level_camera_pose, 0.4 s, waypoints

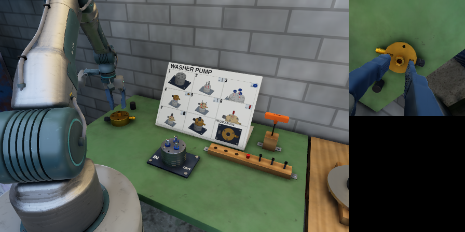R -294 515 940, 0 100 1, -100 0 -4, 36. Base. Camera 601, -1 52 85, 100 2 0
R426629485500600501400500496036 B500500500

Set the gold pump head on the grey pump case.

R428638485
